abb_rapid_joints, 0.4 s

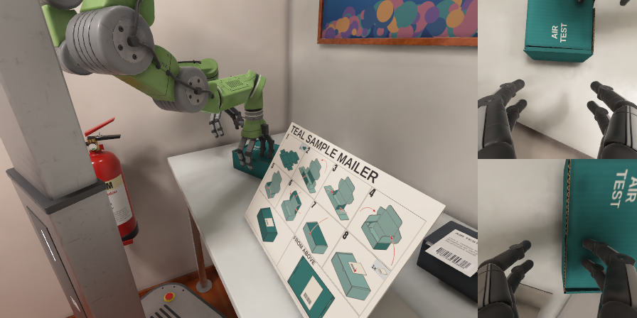R joints -7 -35 76 47 32 -104 44, 431 -157 85, 3 0 -100, 100 -7 3, 81, tips 18 -49 146, 18 48 147, -18 49 147, -18 -49 147. L joints -5 1 62 23 54 -103 32, 543 64 123, -2 -37 -93, -100 7 0, 104, tips 18 60 146, 18 -60 147, -18 -60 147, -18 60 147. Torso joints 820. Base. Camera -257 -682 490, 68 60 -42, 64 -77 -7
T_ROB_R: MoveAbsJ [-6.7,-34.5,75.7,46.7,32.5,-104.2,43.7], vmax, fine, tool0;
T_ROB_R: g_MoveTo 80.6;
T_ROB_R: Set_thumb [18.5,-48.8,146.4];
T_ROB_R: Set_index [18.4,47.8,146.7];
T_ROB_R: Set_middle [-18.4,48.6,146.6];
T_ROB_R: Set_ring [-18.4,-49.5,146.7];
T_ROB_L: MoveAbsJ [-4.9,0.7,62.3,23.0,54.2,-103.4,31.7], vmax, fine, tool0;
T_ROB_L: g_MoveTo 103.5;
T_ROB_L: Set_thumb [18.4,59.7,146.3];
T_ROB_L: Set_index [18.4,-59.8,147.0];
T_ROB_L: Set_middle [-18.4,-59.7,147.0];
T_ROB_L: Set_ring [-18.4,59.7,146.6];
Set_torso [819.7];
Set_base [0.0,0.0,0.0];

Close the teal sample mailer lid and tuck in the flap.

T_ROB_R: MoveAbsJ [-6.5,-35.3,78.0,46.2,34.4,-107.6,45.0], vmax, fine, tool0;
T_ROB_R: g_MoveTo 83.7;
T_ROB_R: Set_thumb [18.5,-49.1,146.4];
T_ROB_R: Set_index [18.4,50.8,146.7];
T_ROB_R: Set_middle [-18.4,49.6,147.6];
T_ROB_R: Set_ring [-18.4,-49.2,146.7];
T_ROB_L: MoveAbsJ [-4.9,0.4,62.6,23.1,54.3,-103.5,31.8], vmax, fine, tool0;
T_ROB_L: g_MoveTo 104.2;
T_ROB_L: Set_thumb [18.3,59.7,146.3];
T_ROB_L: Set_index [18.4,-60.2,146.9];
T_ROB_L: Set_middle [-18.4,-60.0,146.9];
T_ROB_L: Set_ring [-18.4,60.0,147.1];
Set_base [0.1,0.0,0.0];
